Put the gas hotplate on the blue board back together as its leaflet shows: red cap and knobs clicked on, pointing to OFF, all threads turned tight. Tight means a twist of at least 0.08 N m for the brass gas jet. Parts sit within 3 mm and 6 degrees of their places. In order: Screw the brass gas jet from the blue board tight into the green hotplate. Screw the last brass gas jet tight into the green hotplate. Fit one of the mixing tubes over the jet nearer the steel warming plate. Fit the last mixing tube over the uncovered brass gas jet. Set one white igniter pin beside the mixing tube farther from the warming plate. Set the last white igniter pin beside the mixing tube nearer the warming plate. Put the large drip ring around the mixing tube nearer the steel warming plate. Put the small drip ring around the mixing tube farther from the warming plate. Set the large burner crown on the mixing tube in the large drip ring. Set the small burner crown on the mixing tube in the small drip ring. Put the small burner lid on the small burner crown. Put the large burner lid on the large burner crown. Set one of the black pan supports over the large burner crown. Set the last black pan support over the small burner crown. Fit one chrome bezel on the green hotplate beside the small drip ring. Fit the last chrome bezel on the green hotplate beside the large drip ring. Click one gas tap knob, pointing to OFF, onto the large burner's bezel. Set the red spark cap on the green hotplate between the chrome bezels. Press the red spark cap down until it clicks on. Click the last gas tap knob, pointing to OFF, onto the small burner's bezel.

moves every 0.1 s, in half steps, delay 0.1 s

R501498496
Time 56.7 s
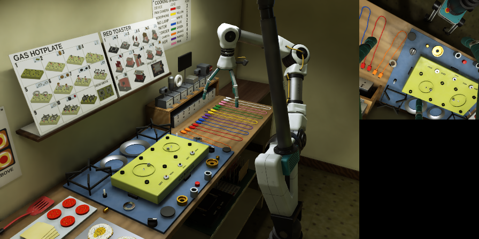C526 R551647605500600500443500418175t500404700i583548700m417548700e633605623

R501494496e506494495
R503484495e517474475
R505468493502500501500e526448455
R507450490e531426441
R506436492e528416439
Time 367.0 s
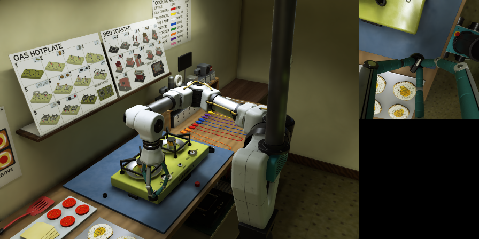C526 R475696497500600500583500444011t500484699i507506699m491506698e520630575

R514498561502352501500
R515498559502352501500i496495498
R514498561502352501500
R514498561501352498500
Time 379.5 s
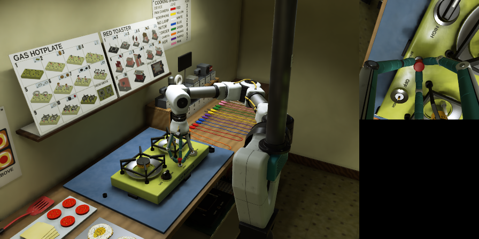C526 R498703560500600500417500556017t500485699i512507700m486508699e577638599

R503520495
R502514497
hold
Rt500505499i494495498m508497498
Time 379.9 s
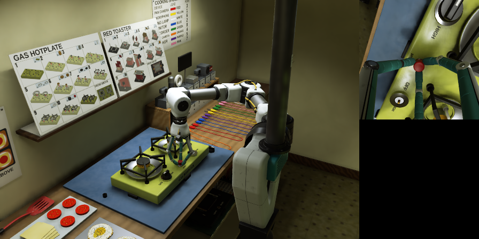C526 R498706560499600501418499557017t500485699i512507700m486508699e578639599

hold
hold
hold
Rt500502500i496497499m504497499
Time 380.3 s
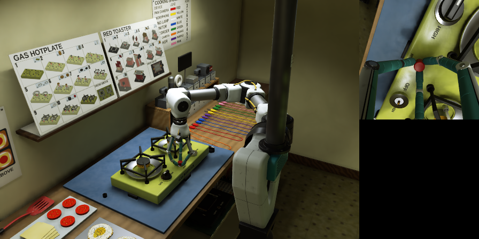C526 R498706560499600501418499557017t500486699i513507700m487509700e578639599

Rt500499500i499500500m500499500
Ri501500500m499500500
Rt500498500i502501500m499501500
Rt500498500m498501500
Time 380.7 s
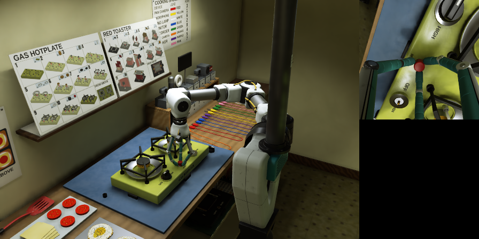C526 R498706560499600501418499557020t500484700i514508700m485509700e578639599

Rt500497500i503501500m498502500
Rt500496500i504502500m497502500
Rm498501500
Rt500498500
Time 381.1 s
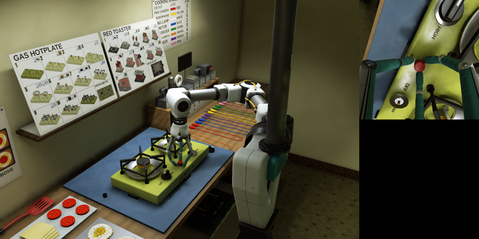C526 R498706560499600501418499557028t500480700i518510700m482511700e578639599

hold
R501494498
R500484500498500499500i500500499
R500476500
R501472498
